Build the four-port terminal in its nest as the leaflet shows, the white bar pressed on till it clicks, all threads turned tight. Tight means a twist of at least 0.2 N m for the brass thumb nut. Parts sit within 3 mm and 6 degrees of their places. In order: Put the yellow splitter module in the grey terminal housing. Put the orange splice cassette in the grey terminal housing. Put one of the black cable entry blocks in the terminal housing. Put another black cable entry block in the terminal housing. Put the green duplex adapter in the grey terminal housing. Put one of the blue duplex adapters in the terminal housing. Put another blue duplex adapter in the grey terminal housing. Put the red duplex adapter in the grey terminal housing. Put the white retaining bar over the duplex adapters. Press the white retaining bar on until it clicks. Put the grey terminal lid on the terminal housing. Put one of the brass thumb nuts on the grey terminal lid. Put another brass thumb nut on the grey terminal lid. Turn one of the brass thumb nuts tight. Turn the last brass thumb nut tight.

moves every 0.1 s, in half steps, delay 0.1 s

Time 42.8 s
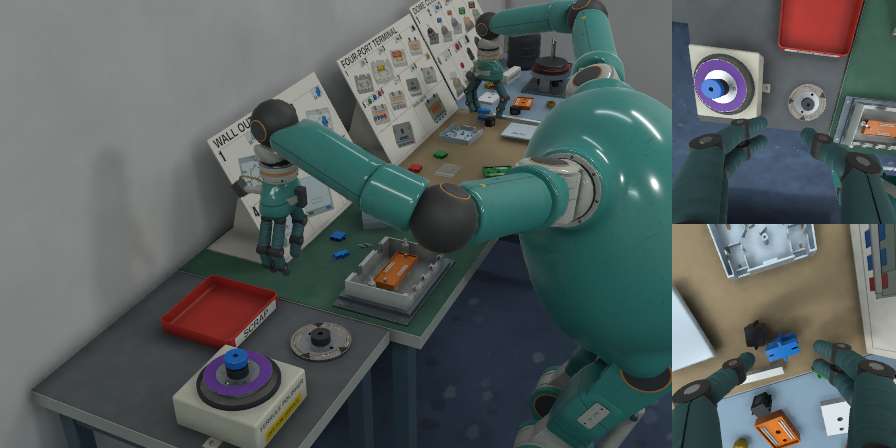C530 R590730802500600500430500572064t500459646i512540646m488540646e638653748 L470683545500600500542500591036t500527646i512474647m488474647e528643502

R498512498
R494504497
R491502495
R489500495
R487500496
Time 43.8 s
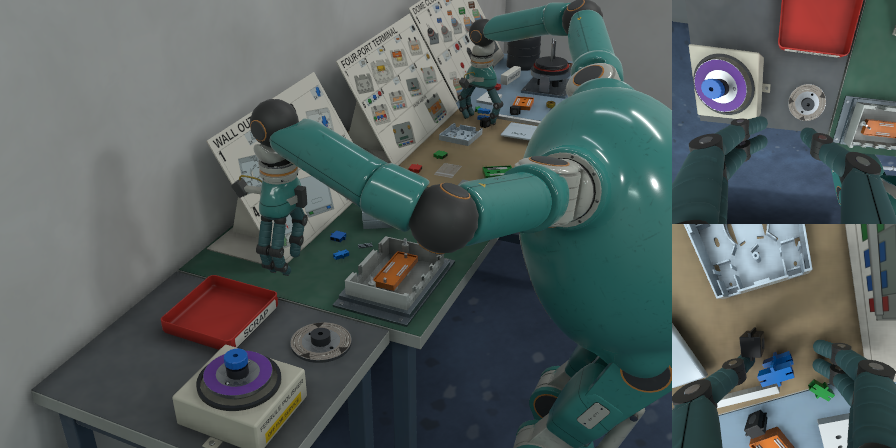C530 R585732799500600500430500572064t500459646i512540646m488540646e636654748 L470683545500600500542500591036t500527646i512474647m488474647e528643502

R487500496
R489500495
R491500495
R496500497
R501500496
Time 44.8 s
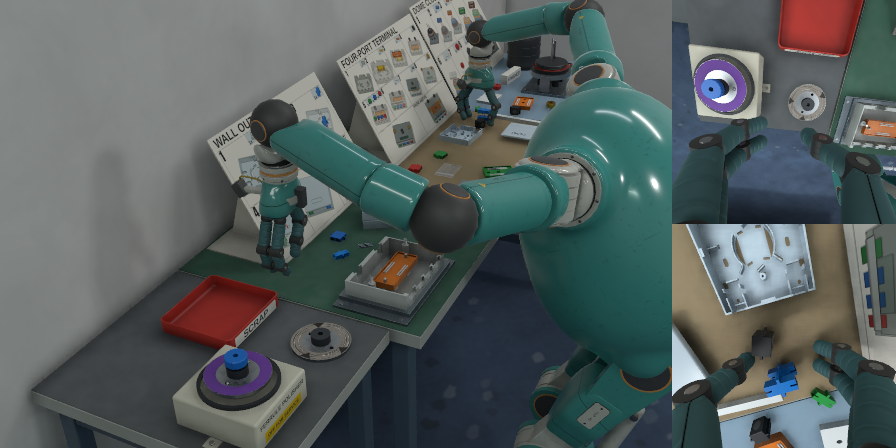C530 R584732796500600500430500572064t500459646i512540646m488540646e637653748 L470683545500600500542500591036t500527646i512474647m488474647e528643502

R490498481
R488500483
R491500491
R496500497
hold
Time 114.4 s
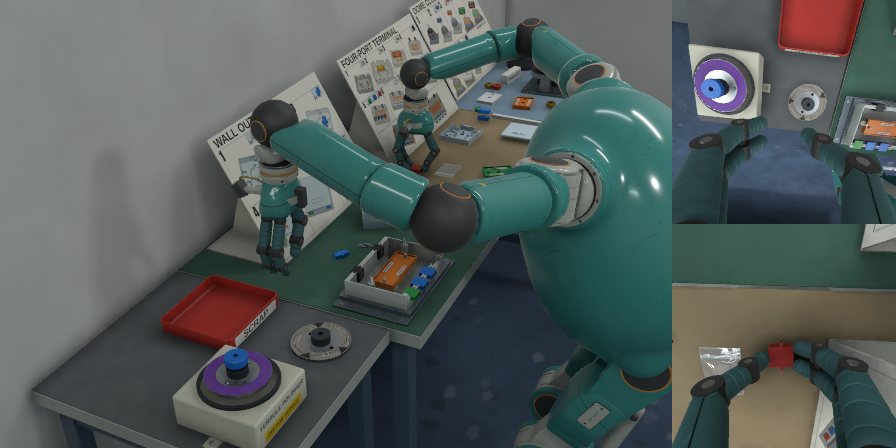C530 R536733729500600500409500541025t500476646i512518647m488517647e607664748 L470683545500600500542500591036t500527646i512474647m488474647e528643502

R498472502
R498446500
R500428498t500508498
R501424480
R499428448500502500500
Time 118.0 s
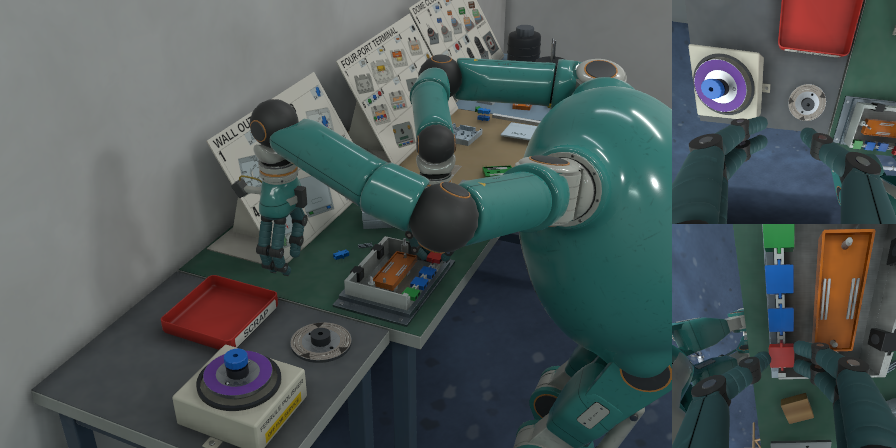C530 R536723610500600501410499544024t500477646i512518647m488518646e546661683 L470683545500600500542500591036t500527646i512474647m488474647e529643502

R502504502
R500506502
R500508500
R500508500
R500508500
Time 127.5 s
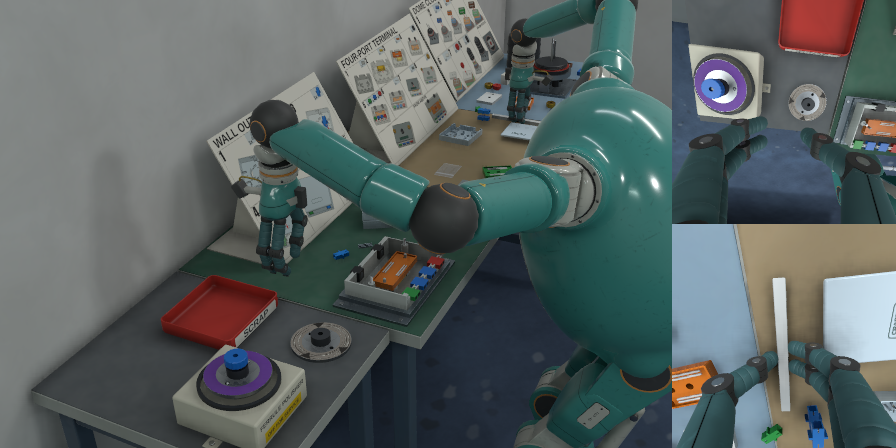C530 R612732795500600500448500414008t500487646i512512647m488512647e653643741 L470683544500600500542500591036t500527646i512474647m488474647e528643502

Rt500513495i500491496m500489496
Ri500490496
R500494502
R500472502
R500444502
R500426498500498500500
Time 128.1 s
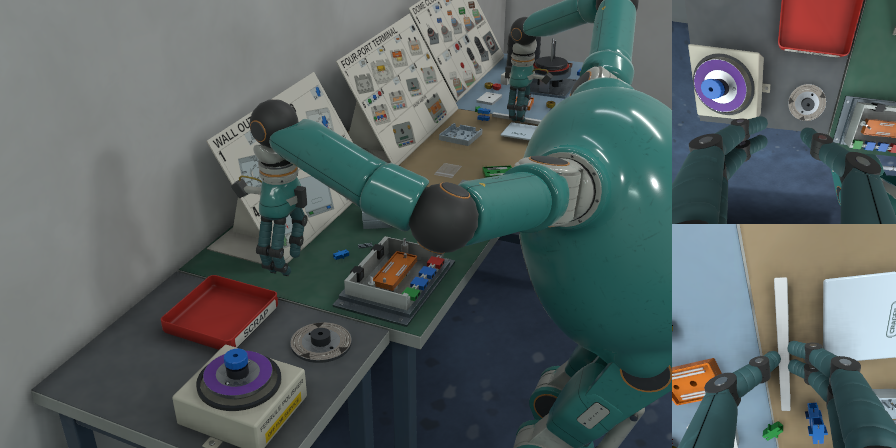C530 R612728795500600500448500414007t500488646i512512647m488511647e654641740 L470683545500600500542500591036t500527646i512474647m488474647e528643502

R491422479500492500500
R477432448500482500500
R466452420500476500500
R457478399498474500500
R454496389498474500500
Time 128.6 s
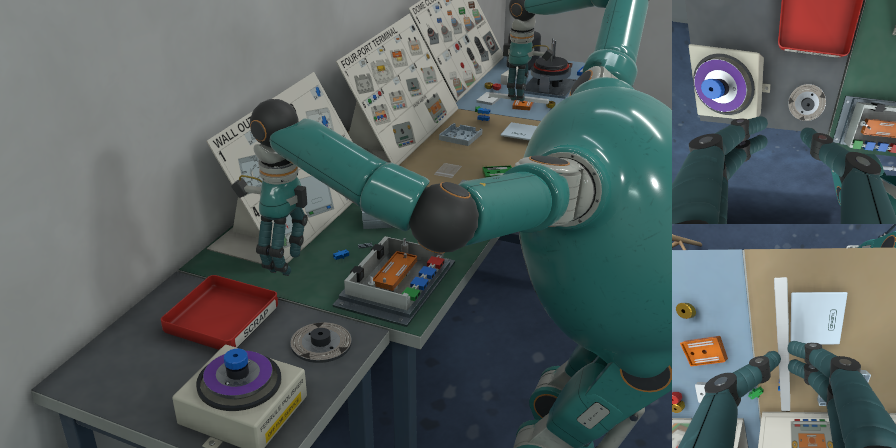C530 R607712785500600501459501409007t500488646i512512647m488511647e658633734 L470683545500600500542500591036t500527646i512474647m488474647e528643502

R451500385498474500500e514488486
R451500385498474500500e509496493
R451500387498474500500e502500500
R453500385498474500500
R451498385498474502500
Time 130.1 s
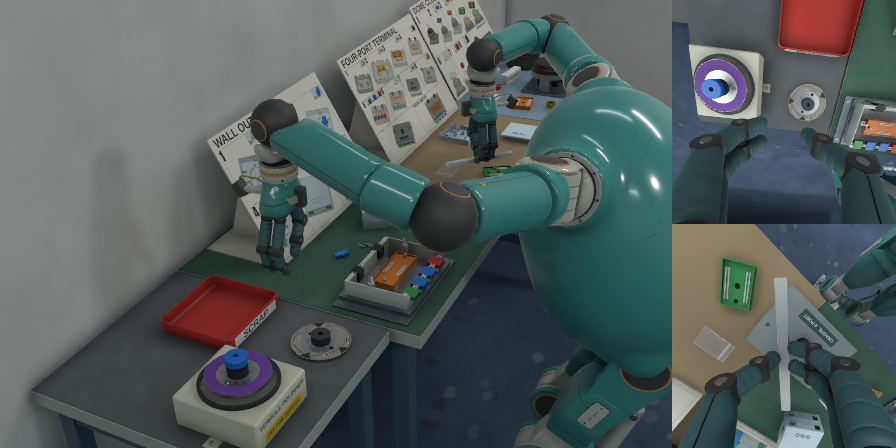C530 R569711691500600500531500405007t500488646i512512647m488511647e613664749 L470683545500600500542500591036t500527646i512474647m488474647e528643502

R453500383500474500500e342518433
R453500385498474500500e365490422
R455500385498474500500e380486412
R455502385498474500500e396482408
R455500387500472500500e409470401
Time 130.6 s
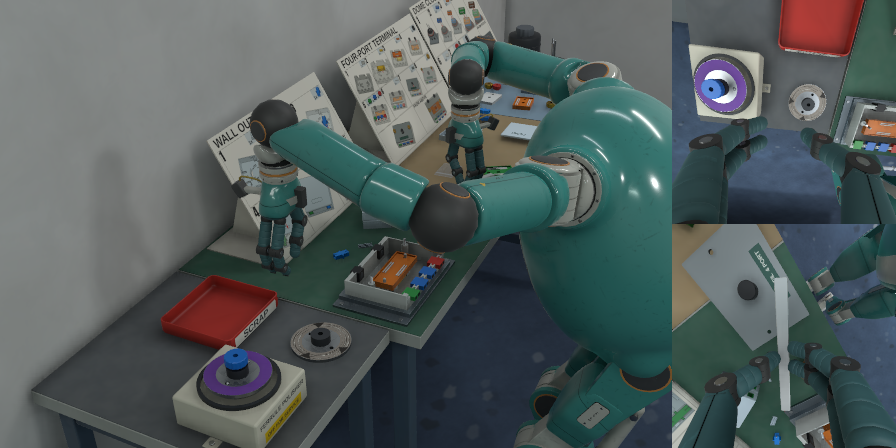C530 R554711656500600500556500417007t500488646i512512647m488511647e566666725 L470683545500600500542500591036t500527646i512474647m488474647e529643502

R453500387500474500500e420478397
R453500387498474502500e432492394
R453500387498474502500e444498392
R456500389498474500500e456496393
R456500393498476500500
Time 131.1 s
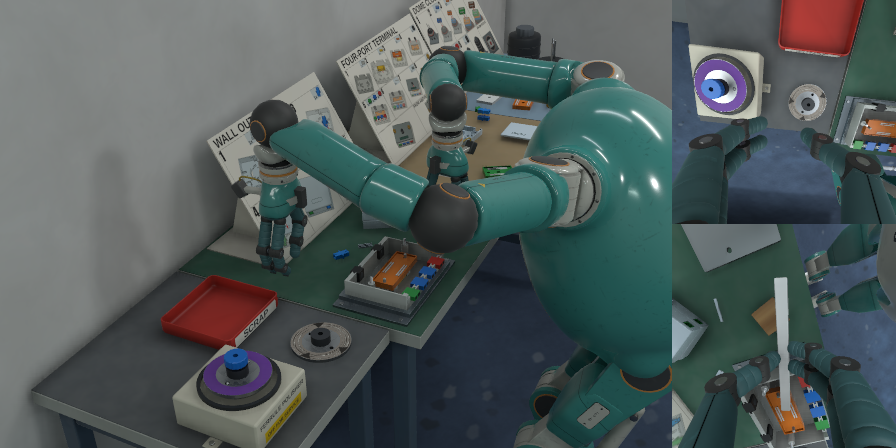C530 R543711628501600501573500431007t500488646i512512647m488511647e550663701 L470683545500600500542500591036t500527646i512474647m488474647e528643502

R459502402498478502500
R463502414498480502500
R469508427498482502500
R477520444498484500500
R483528464498490500500
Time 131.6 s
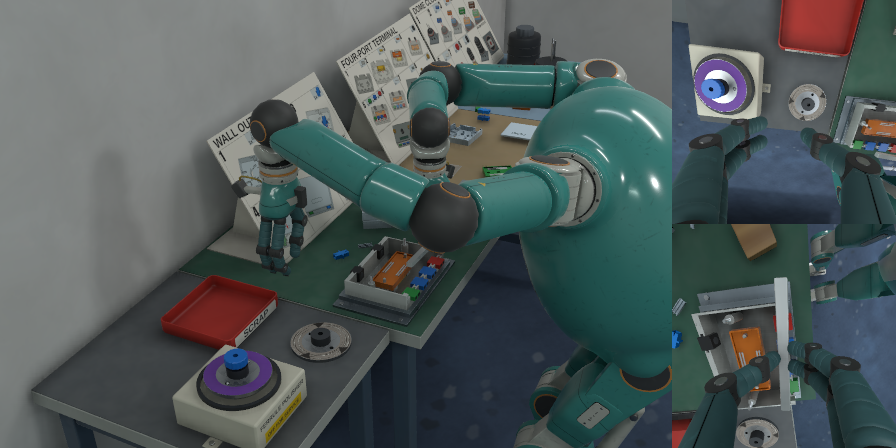C530 R532712602501600501585500448007t500488646i512512647m488511647e544662675 L470683545500600500542500591036t500527646i512474647m488474647e529643502

R490528481498494502500
R495524491
R499516496
R500508500
hold
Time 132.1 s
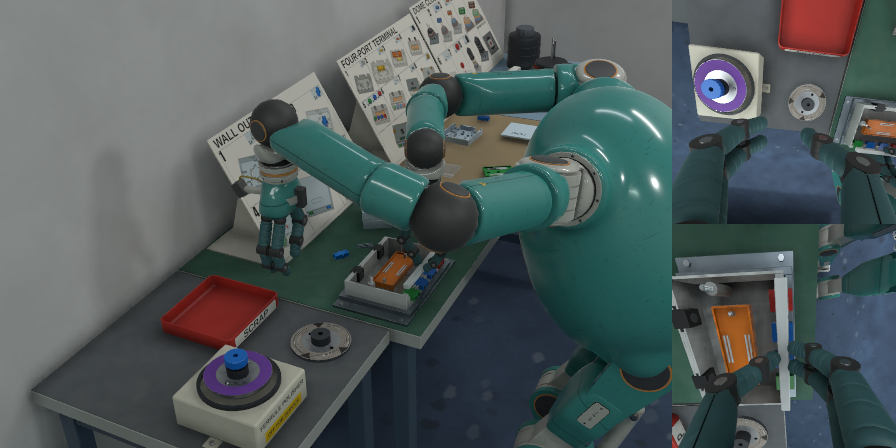C530 R530719597500600501588500453007t500488646i512512647m488511647e544666669 L470683545500600500542500591036t500527646i512474647m488474647e529643502

R500502500
hold
hold
R500500500496498501500
R498502498490496503500
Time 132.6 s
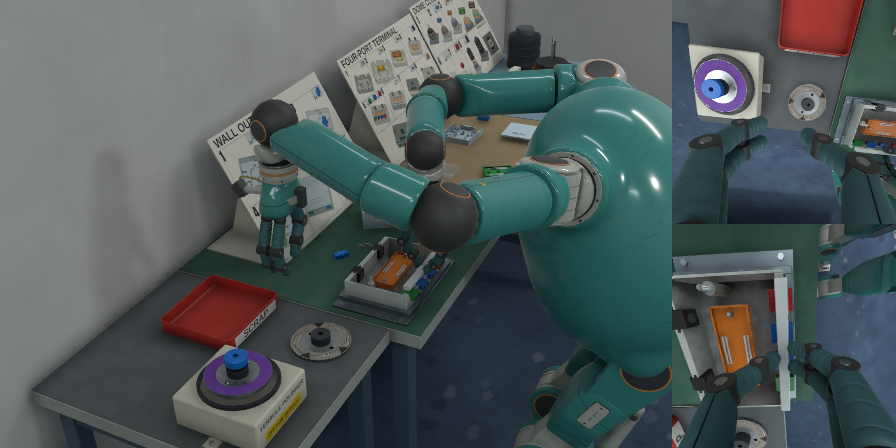C530 R530720597500600500588500452007t500488646i512512647m488511647e544666669 L470683545500600500542500591036t500527646i512474647m488474647e529643502

R498502500490496503500
R502504502492498503500
R502506502492500503500
R502506504494500503500
R503504506
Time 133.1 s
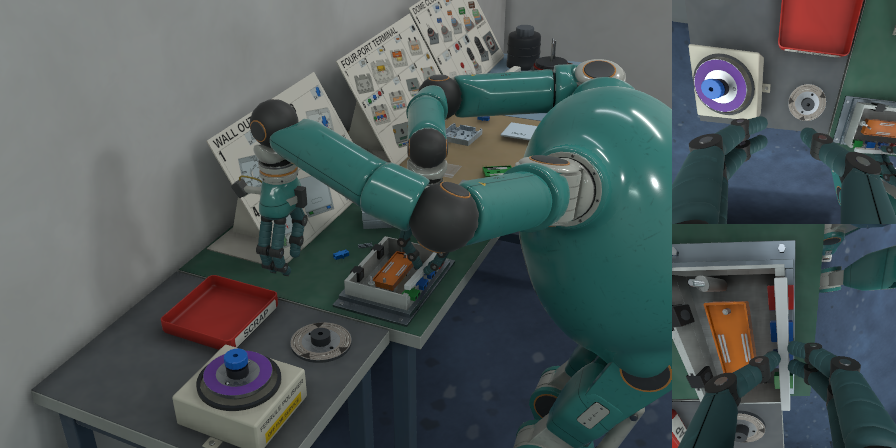C530 R530721597497600492589499454007t500488646i512512647m488511647e544669674 L470683545500600500542500591036t500527646i512474647m488474647e529643502

R503504508
R503506506504500498500
R500510502509500495500
R498512498511500495500
R498512496511500495500
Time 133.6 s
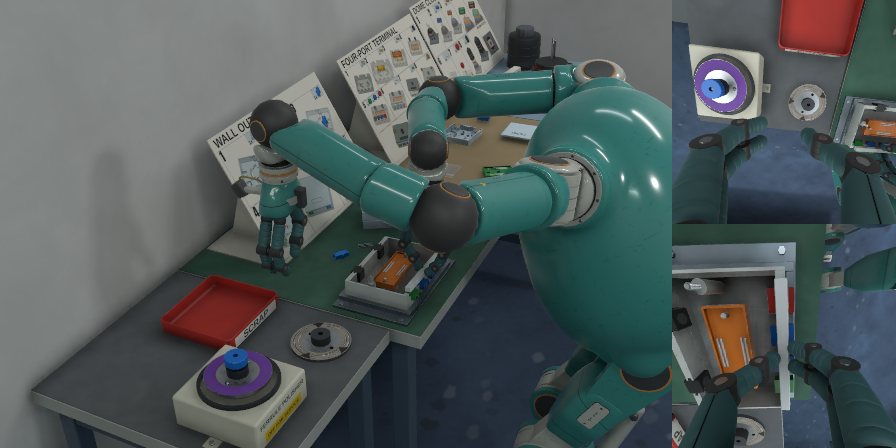C530 R530723597499600495589499455007t500488646i512512647m488511647e544669673 L470683544500600500542500591036t500527646i512474647m488474647e529643502

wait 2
Rt500509496i500493497m500493497
Rt500503499i500498499m500498499
Rt500499500i500501500m500501500
Rt500498500i500502500m500502500
Rt500497500i500503500m500503500
Rt500496500i500504500m500504500
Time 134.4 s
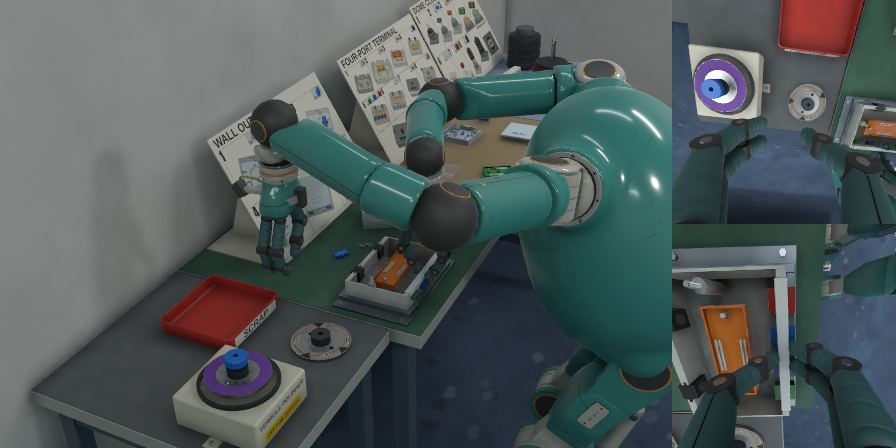C530 R530724597500600499589499455011t500486646i512514647m488513647e544669670 L470683545500600500542500591036t500527646i512474647m488474647e529643502

Rt500495500i500504500m500505500
Rt500497500m500503500
hold
hold
R500498500
R500486498502500500500
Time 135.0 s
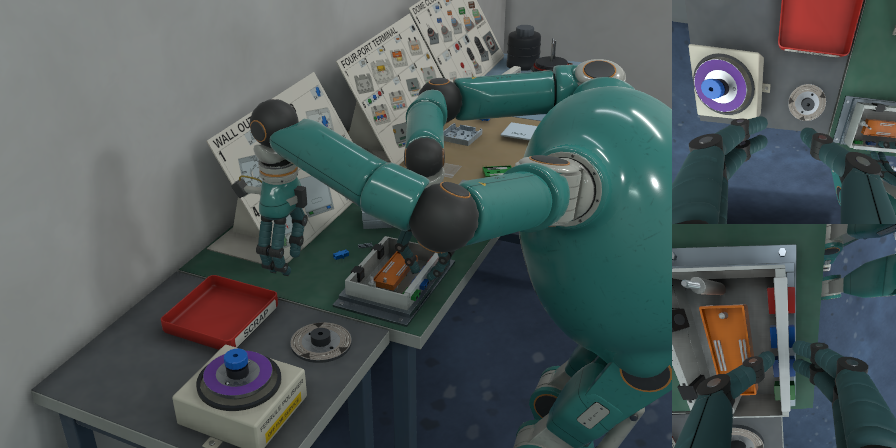C530 R530724597500600499589499455019t500481646i512518647m488517647e544669670 L470683545500600500542500591036t500527646i512474647m488474647e529643502

R498474498
R500482498
R500494500
hold
hold
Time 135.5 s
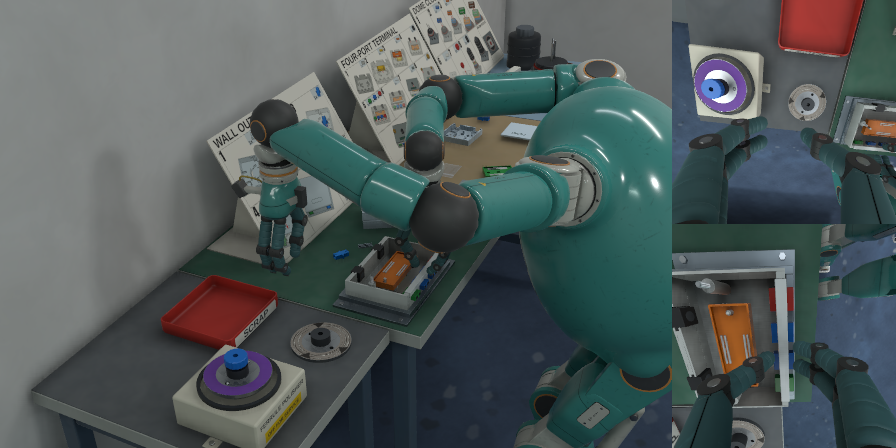C530 R530720597501600500589499455019t500481646i512518647m488517647e544667669 L470683545500600500542500591036t500527646i512474647m488474647e529643502

Rt500505500i500495500m500495500
Rt500506500i500494500m500494500
Rt500506500m500494500
Rt500506499i500494499m500493499
Rt500506500i500494500m500493500
Rt500506500i500494500m500494500
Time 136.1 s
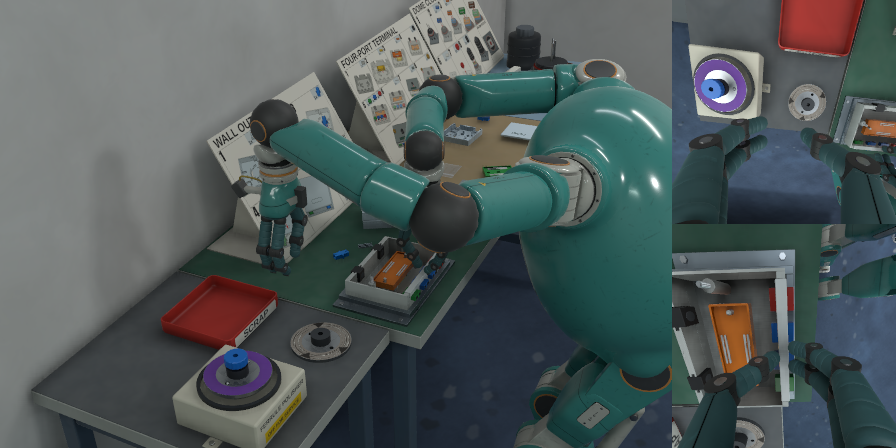C530 R530720597501600500589499455007t500488646i512512647m488511647e544667669 L470683545500600500542500591036t500527646i512474647m488474647e529643502

Rt500505500i500495500m500495500
Rt500504498i500497498m500496498
Rt500515492i500488494m500487494
R500504500t500526484i500480489m500479488
R500508500t500528481i500477488m500477487
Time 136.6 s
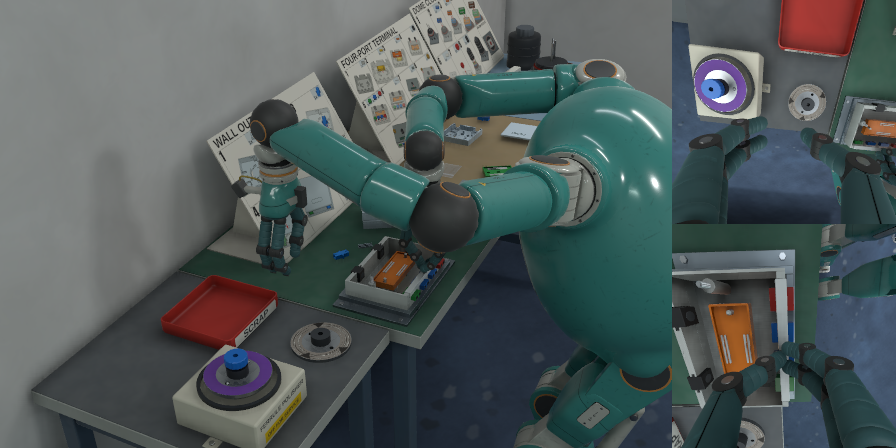C530 R530720597501600500589499455000t500495644i512505645m488504646e544667669 L470683545500600500542500591036t500527646i512474647m488474647e529643502

R500510500t500520487i500484492m500483491
R500510500t500512492i500490495m500489494
R500512500t500505497i500496499m500495498
R500514500t500499500i500501501m500500501
R500518500t500502499i500499500m500499500
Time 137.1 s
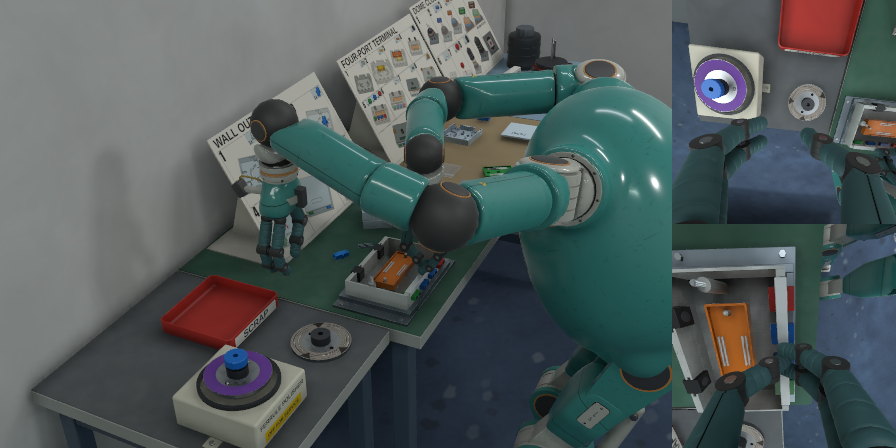C530 R530722597500600500589500455000t500499642i512501644m488500644e544668670 L470683545500600500542500591036t500527646i512474647m488474647e529643502

R500522500t500515491i500489494m500488494
R500526500502500500500t500526481i500480488m500479487e500506500
R500528502t500528479i500479487m500478486
Rt500527481
Rt500524483
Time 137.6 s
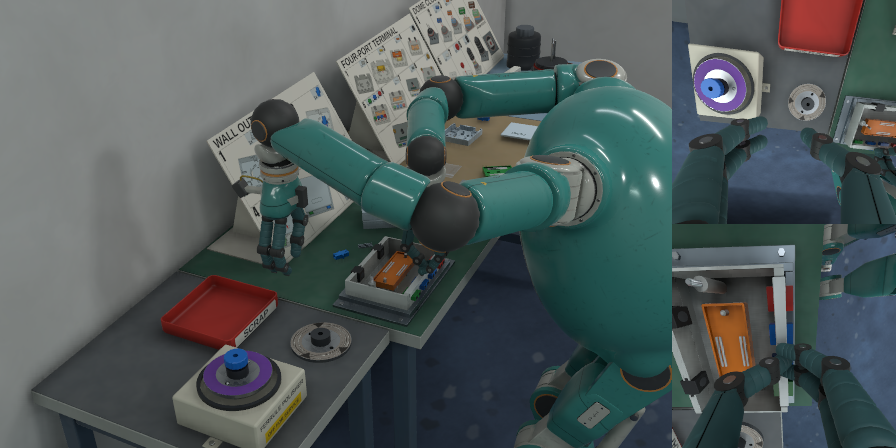C530 R530723596500600500589500455000t500502640i512499642m488498642e544667669 L470683545500600500542500591036t500527646i512474647m488474647e529643502

R493518505t500518486i500486493m500486492
Rt500516488m500488494
R495510505t500515488i500489495m500489494 L500500502t500502500i500498500m500498500
R497492504t500505496i500499500m500499500 L510504517
R497470510t500485506i500518506m500519506 L523508537
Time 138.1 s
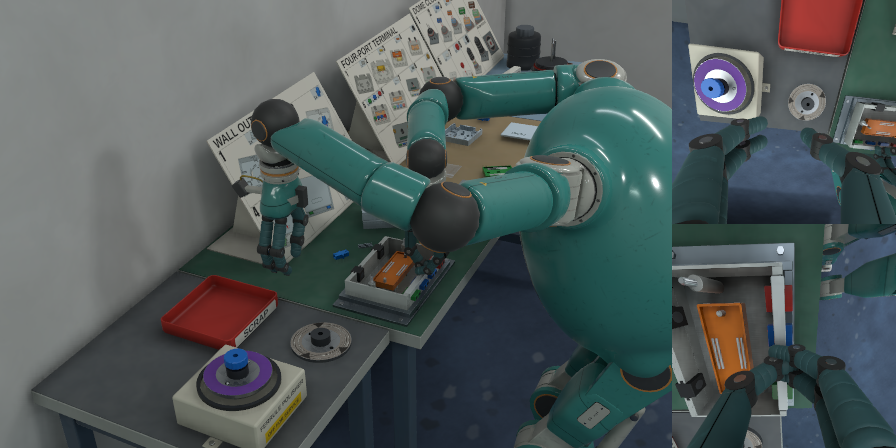C530 R530724596500600500589500455000t500510636i512493639m488491639e544668669 L470683545500600500542500591036t500527646i512474647m488474647e529643502

R504450528t500465510i500531507m500526506 L535512554
R510444549t500465509i500529506m500531506 L547514567
R518458578t500469509m500529506 L556516580
R523476604t500472507i500522505m500525506 L562520591500500500500
R525486618t500488501i500509501e527498616 L565522599
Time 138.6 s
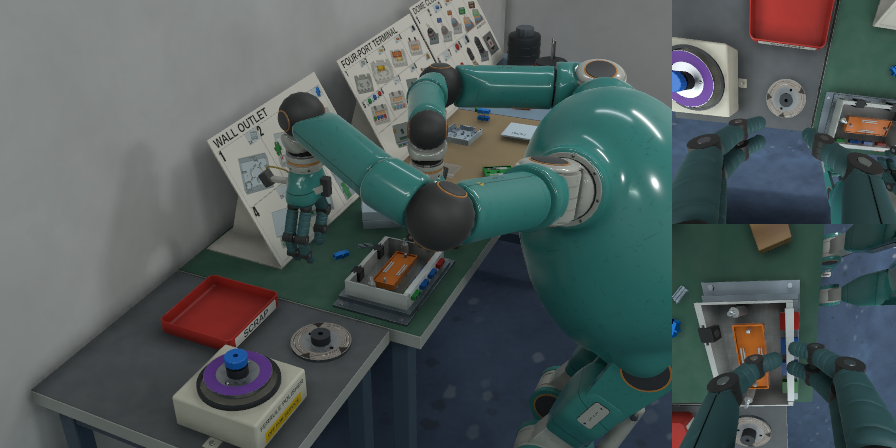C530 R532713607500600500589501455017t500483644i512518646m488516645e545663680 L481687560500600500542500591039t500529646i512472647m488472647e527643503

R526488622t500495499e537496618 L567522600
R528488621500500498500 L567520600e454494552
R528490621 L569522600e451492561
R528488623 L569522602500500500500e447494573
R528490623m500500499 L569524602e444498586
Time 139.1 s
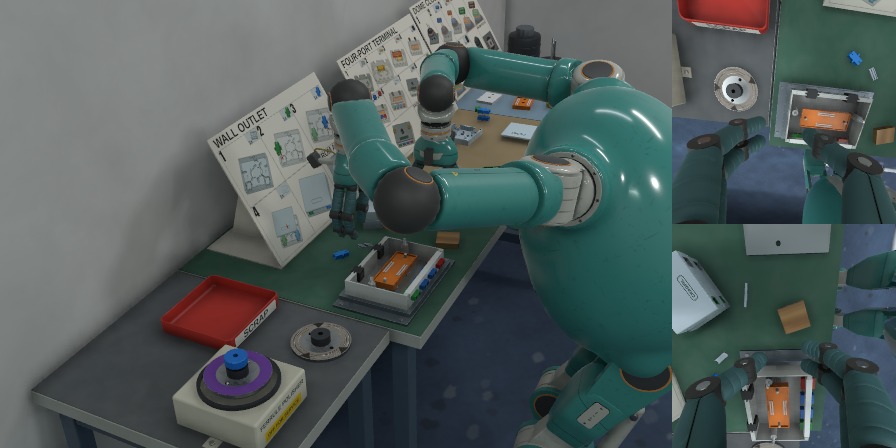C530 R540709644499600500589500455037t500473645i512527647m488526647e561663718 L502693591500600500542500591039t500529646i512472647m488472647e512641520

R526488622i500499500 L567522602e449494593
R526488622 L567520600
R528490621 L569522600
R526488622 L569522602502500500500
R526488622 L569522602e482498627
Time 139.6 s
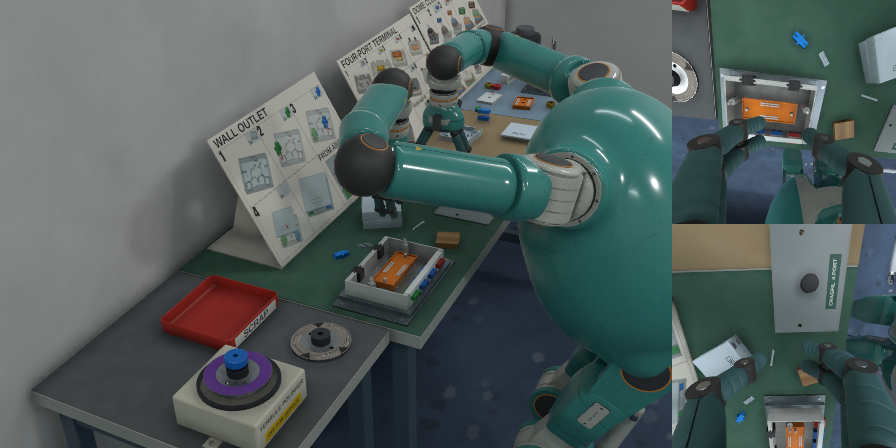C530 R548706678500600500589500455036t500473645i512526647m488526646e589662742 L521699619500600499542501591039t500529646i512472647m488472647e501641551

R526488622 L569522600e496494630
R528488621 L567522600
R528488623 L567522602502500502500
R528492623 L569522600
R526488622 L569520600
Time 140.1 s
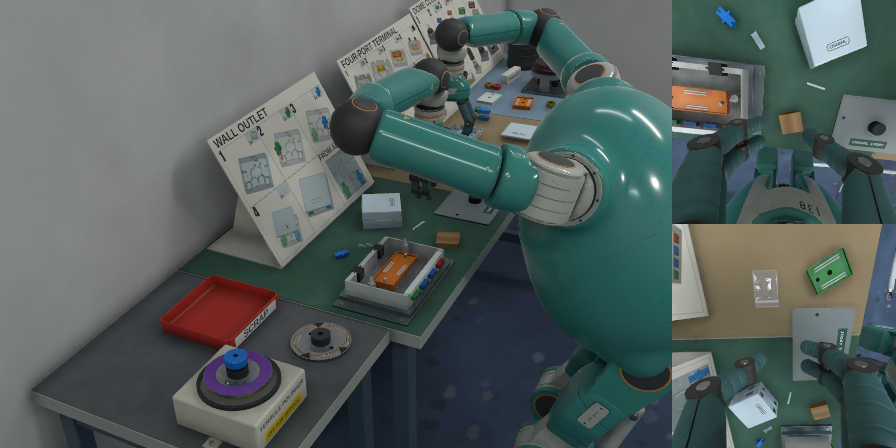C530 R555703708500600499589500455036t500473645i512526647m488526646e615657749 L539705644500600499542501591039t500529646i512472647m488472647e501640579

R525488614 L569522600e547508613
R524490606502500500500 L567522598e556506606
R522492594 L564520595
R519494582 L559522587
R515494567 L549530570
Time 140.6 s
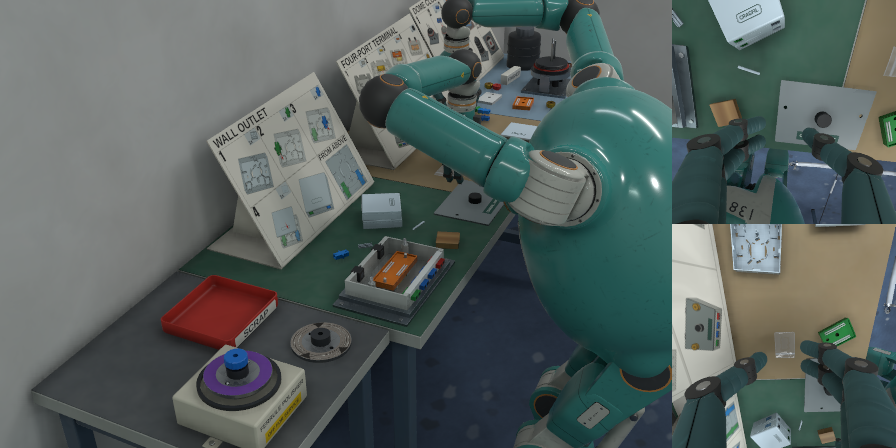C530 R561700738500600499589500455036t500473645i512526647m488526646e634651748 L558711671500600499542501591039t500529646i512472647m488472647e515643610

R511494551 L537540554
R506498528 L522546533
R501500510 L510548517
L503540506
L498526502
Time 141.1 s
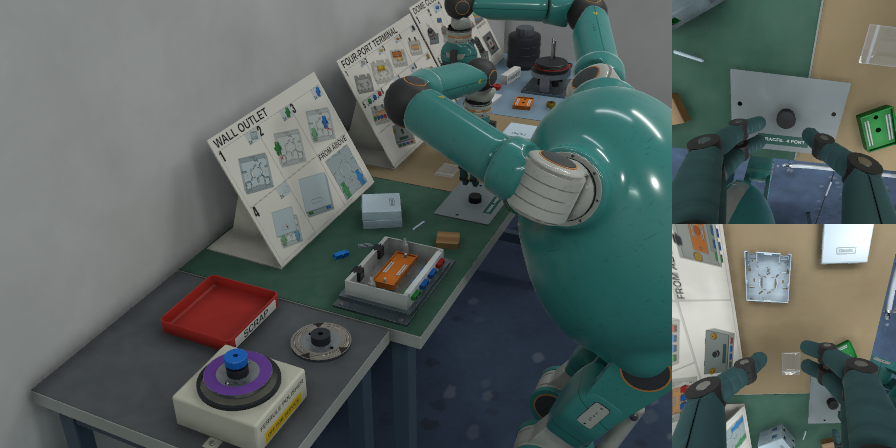C530 R564699750500600500589500455036t500473645i512526647m488526646e638650747 L567722684500600499542501591039t500529646i512472647m488472647e525650623

L500514500
hold
hold
hold
L502512500
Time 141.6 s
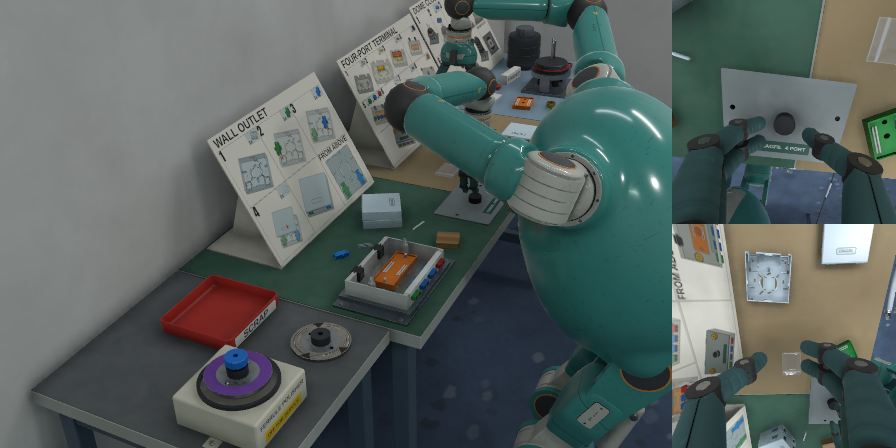C530 R564699749500600500589500455036t500473645i512526647m488526646e638650747 L567725684500600500542500591039t500529646i512472647m488472647e525652624

L504524501
L504530501
L502530502
L502526500
L500518500
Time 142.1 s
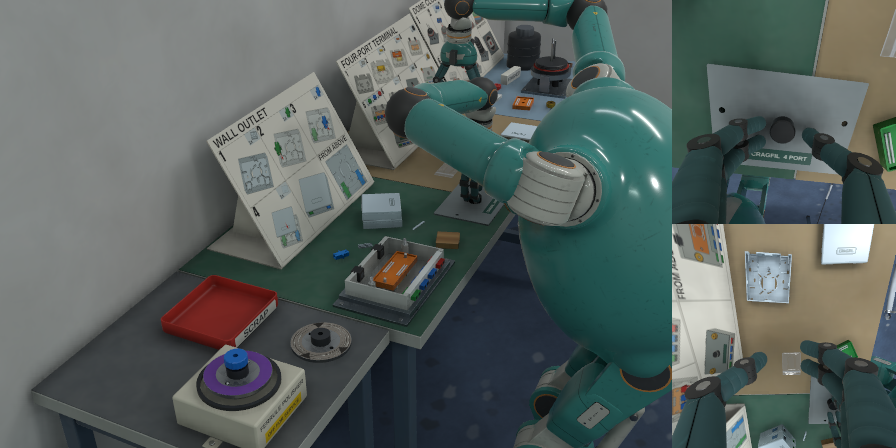C530 R564699749500600500589500455036t500473645i512526647m488526646e638650747 L568732684500600500542500591039t500529646i512472647m488472647e525656625

L500510500
hold
hold
Lt500495500i500505500m500505500
hold
Lt500495500i500505500m500505500
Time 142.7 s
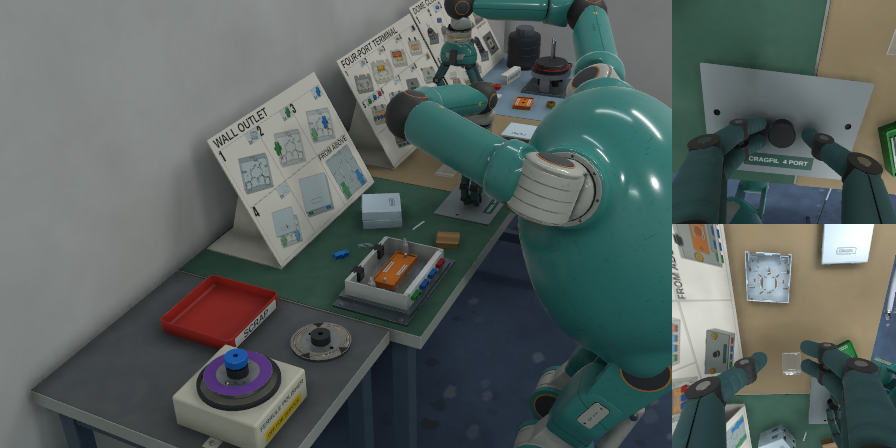C530 R564699749500600500589500455036t500473645i512526647m488526646e638650747 L568733684500600500542500591036t500527646i512474647m488474647e525657625

Lt500494500i500505500m500505500
Lt500495500i500505500m500505500
Lt500494500i500505500m500505500
Lt500494500i500505500m500501500
Lt500498499i500501499m500501499
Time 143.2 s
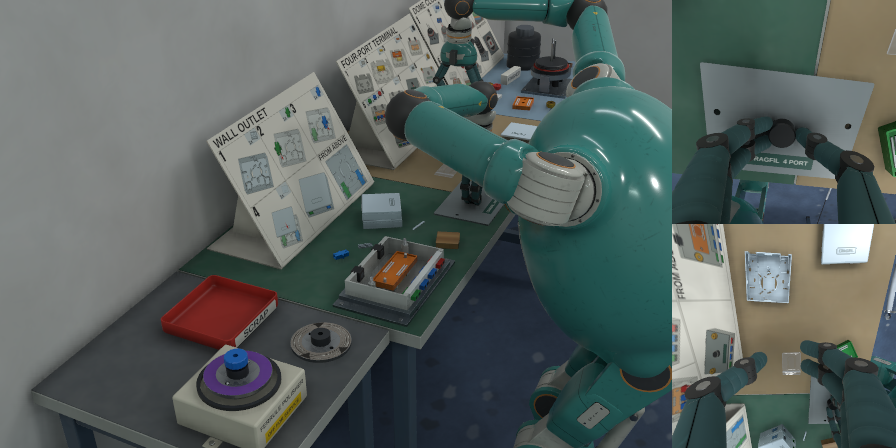C530 R564699749500600500589500455036t500473645i512526647m488526646e638650747 L568733684500600500542500591024t500521646i512480647m488479647e525657625

Lt500493497i500505498m500506498
Lt500488495i500510496m500511496
Lt500485494i500513496m500513496
Li500512496
R509500507500506500500 L500490498
R525504523500516500500 L500470500
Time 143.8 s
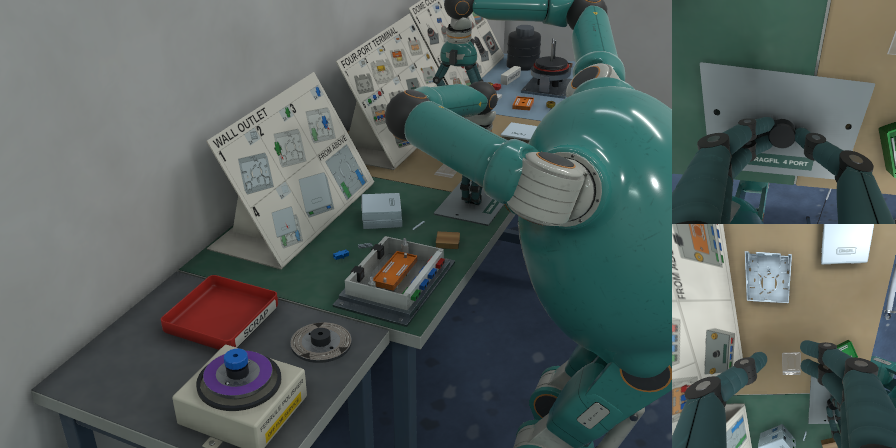C530 R564699750500600500589500454036t500473645i512526647m488526646e638650747 L568733684500600500542500591021t500519645i512482646m488481646e525657625

R541508537500524500500 L500446500
R555510549500530500500 L502430498
R566512560500538500500 L492428481
R578514571500546498500 L474434457
R585514578500550498500 L459454431
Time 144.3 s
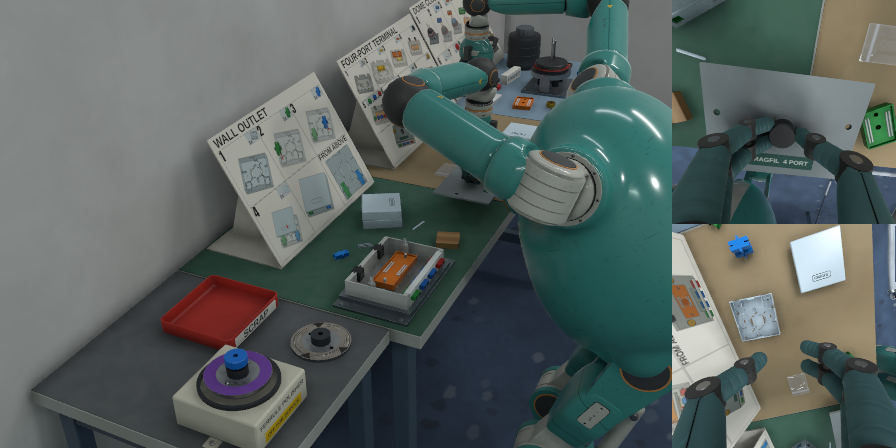C530 R578701763500600500572500431036t500473645i512526647m488526646e648643743 L566718681500600500542500591021t500519645i512482646m488481646e524649622

R587514582500552500500e537476475 L448480410
R591516585502554500500e530484480 L443498398e436486409
R591516585502554500500 L440504397
R591516585502554500500 L441502399
R591516583500554498500 L443504398
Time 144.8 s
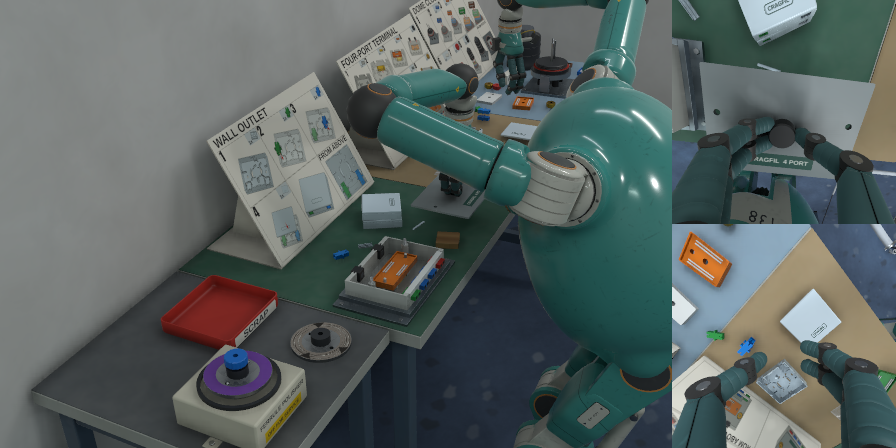C530 R603705786500600499529499404036t500473645i512526647m488526646e657637737 L551714656500600501542499591021t500519645i512482646m488481646e508643599

R591516583500552498500 L442504396
R591516583502552498500 L440502397
R589516581502552498500 L443502400e485498379
R582516576502550500500 L445502402498498498500e497496377
R571524568502544500500 L448502410
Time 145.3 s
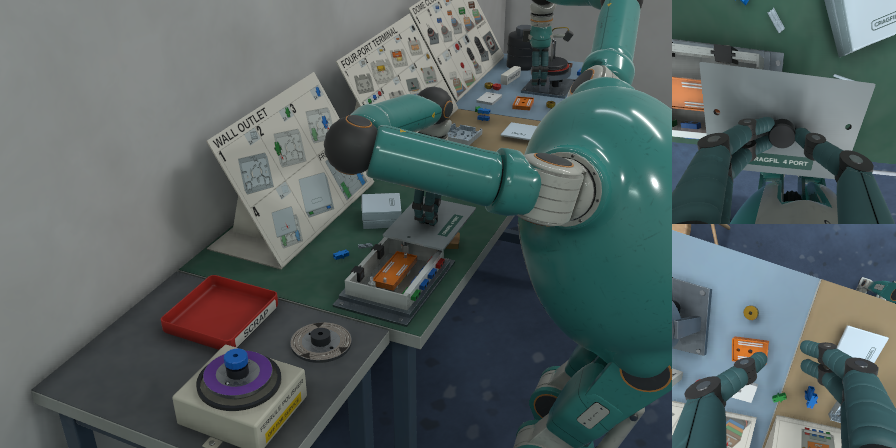C530 R629710810500600499475499403036t500473645i512526647m488526646e653643741 L534714625500600501542499591021t500519645i512482646m488481646e499644560

R557538553502538498500 L453504417
R539546535502528498500 L459500429
R521552520502514498500 L464500438
R509546509 L472500451
R502536504 L477500461
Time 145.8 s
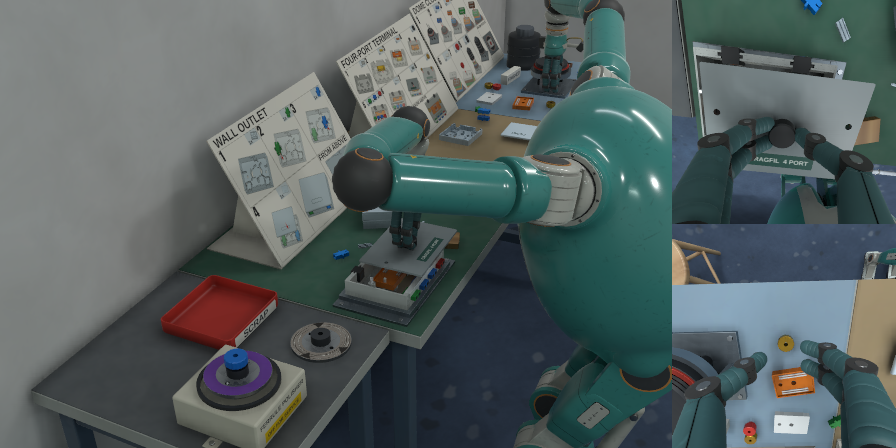C530 R638721819500600499455499411036t500473645i512526647m488526646e647652746 L524715608500600500541500591021t500519645i512482646m488481646e502645538

R500522500 L484500470
L490500481
R500502500500502500500 L495500491
L498500496
hold
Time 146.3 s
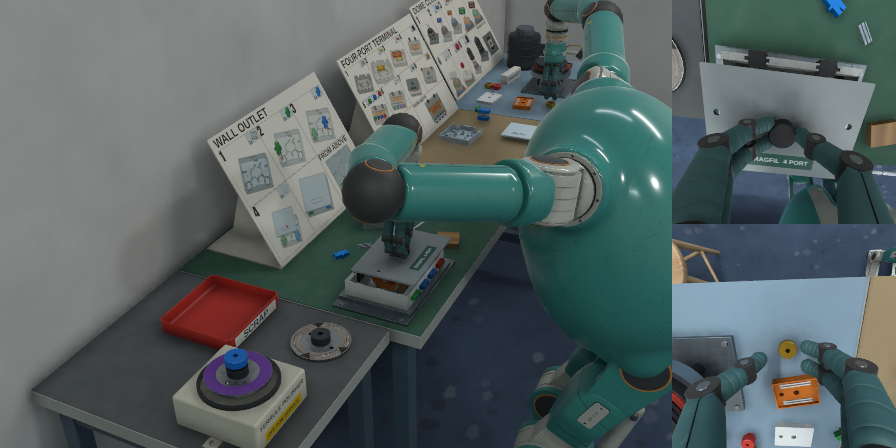C530 R639725819500600499454500411036t500473645i512526647m488526646e647654746 L520715602500600500541500591021t500519645i512482646m488481646e506646529

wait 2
L497500504
L493500509
L491500509
L493498507
L493498507
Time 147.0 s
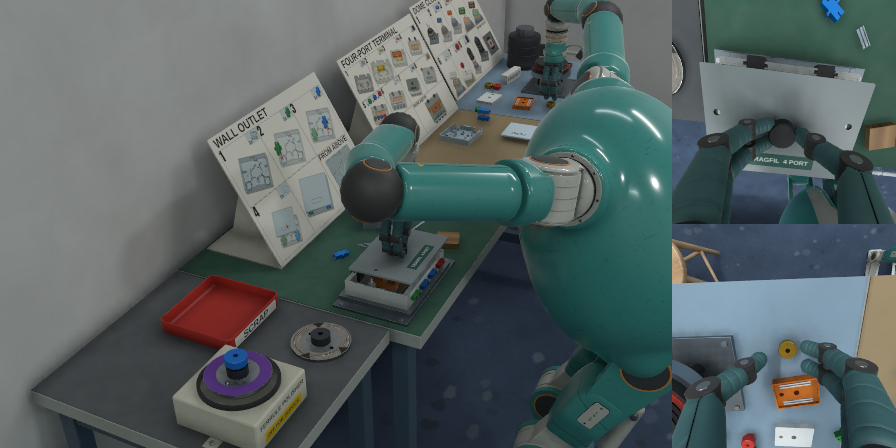C530 R639725819500600499454500411036t500473645i512526647m488526646e647654746 L519715603500600500541500591021t500519645i512482646m488481646e505646530

L491498509
L493500507e497494510
L496504502
L500506502
L500508500
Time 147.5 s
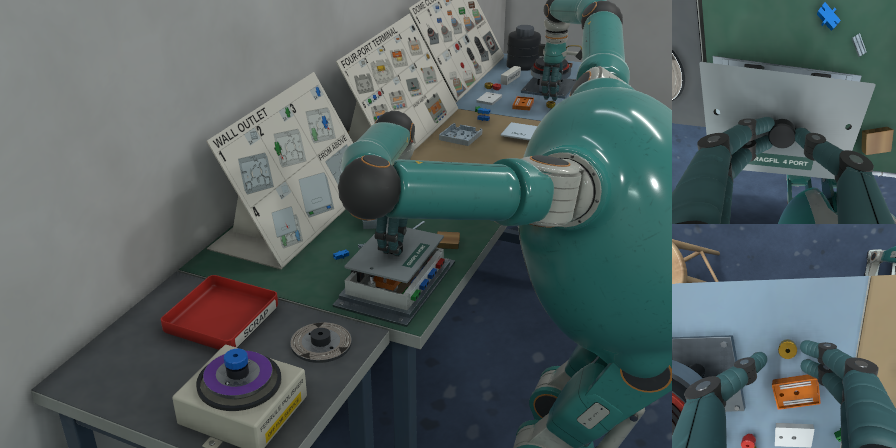C530 R639725819500600499454500411036t500473645i512526647m488526646e647654746 L517715605500600500541500591021t500519645i512482646m488481646e504646532

L500510500
L500510500
L500510500
L500510500
L500510500
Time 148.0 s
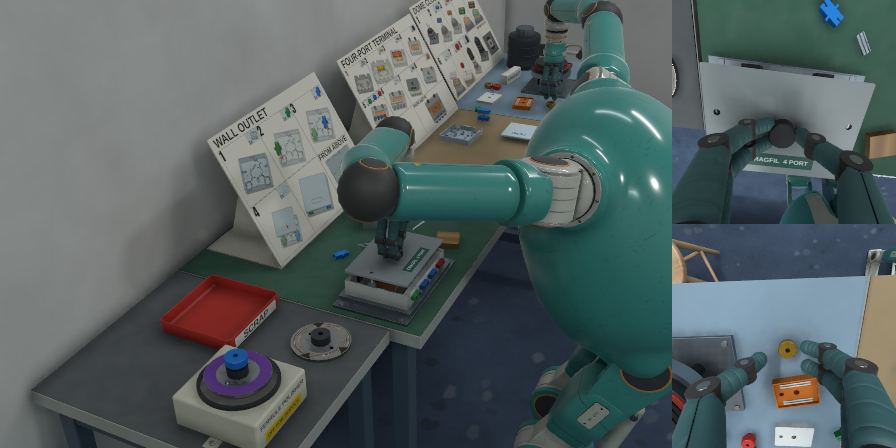C530 R639725819500600499454500411036t500473645i512526647m488526646e647654746 L517718605500600500541500591021t500519645i512482646m488481646e504647532

L500510500
L500510500
L500510500
L500510500
L500510500
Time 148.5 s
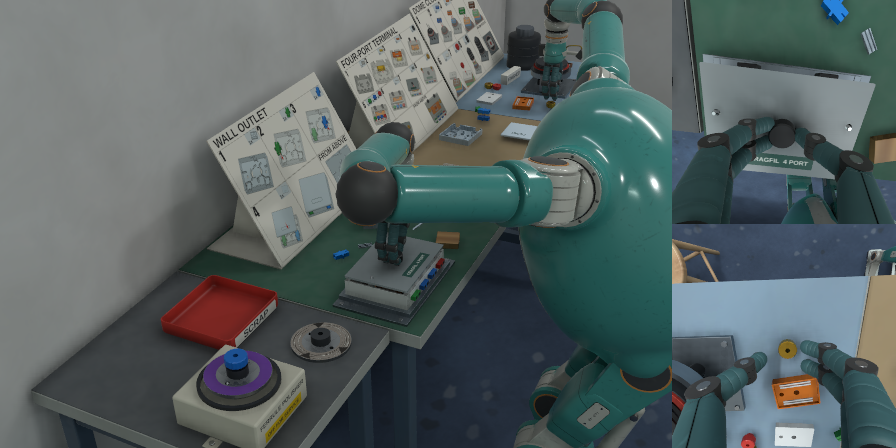C530 R639725819500600499454500411036t500473645i512526647m488526646e647654746 L517721605500600500541500591021t500519645i512482646m488481646e503649532

L500510500
hold
L500500500
hold
hold
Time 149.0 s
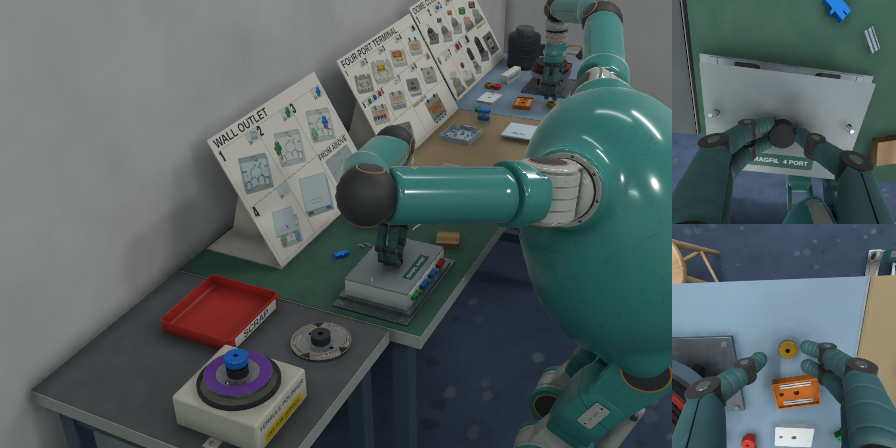C530 R639725819500600499454500411036t500473645i512526647m488526646e647654746 L517722605500600500541500591020t500519645i512482646m488481646e503649533

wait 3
R496510501
R494522499
R494530499
R496530499
R498524500
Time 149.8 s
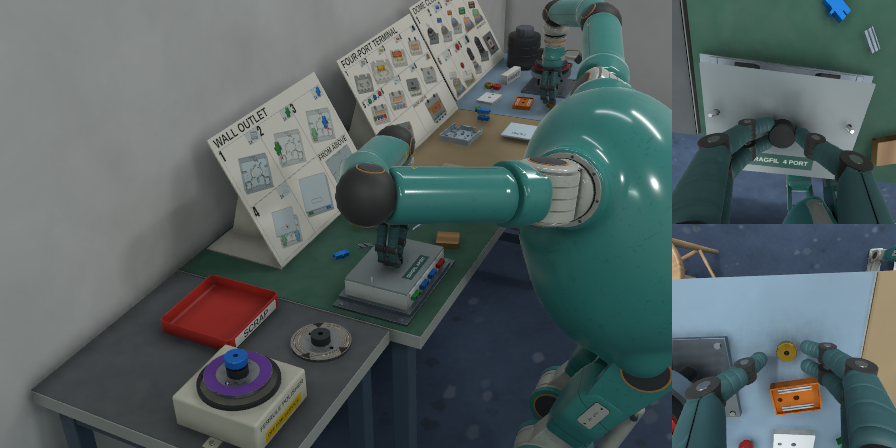C530 R637730819500600499454500411036t500473645i512526647m488526646e646656747 L517722605500600500541500591020t500519645i512482646m488481646e503649533

R502516500
R502510500
hold
L500500500
Ri500501500
Rt500503501i500496500m500497501 Lt500489496i500508497m500509497
Rt500504501i500495500m500496501 Lt500496499i500503499m500503499
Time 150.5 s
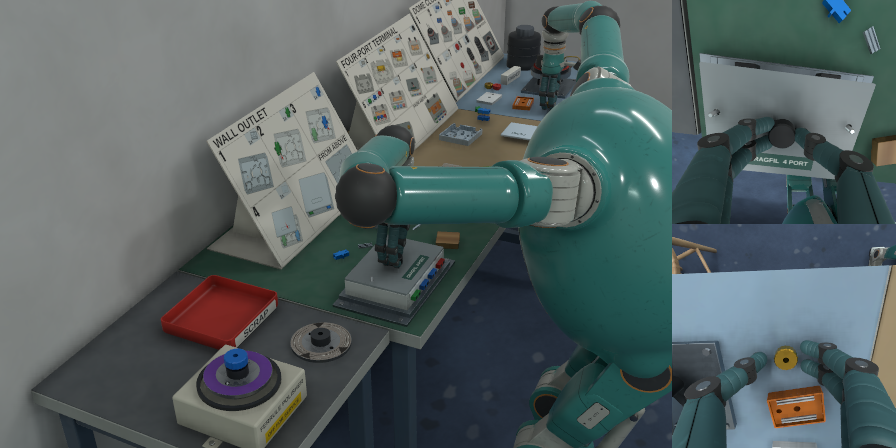C530 R638733819500600499454499411036t500473645i512526647m488526646e646657747 L517722605500600500541500591021t500519645i512482646m488481646e503649533

Rt500504500m500496500 Lt500501500i500499500m500499500
Rt500506500i500495500m500494500 Lt500502500i500498500m500498500
Rt500506500i500495500 L500500500498500500500t500503500i500497500m500497500
Ri500495500 Lt500504500i500496500m500496500
R500504502t500505500i500495500m500494500 Lt500506500i500494500m500495500
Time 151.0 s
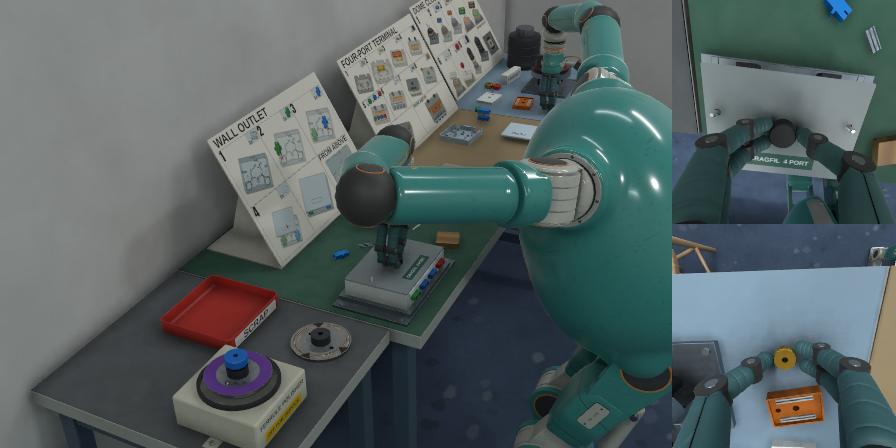C530 R637732819500600499454499411024t500481646i512518647m488524647e646657747 L517722604500600499541501591027t500522645i512478646m488478646e503649533

Rt500501500i500495500m500493500 Lt500507500
Ri500500499m500493499 Lt500506500
Ri500500499m500492499 Lt500505500
Rm500492499
Rm500493500 Lt500502501
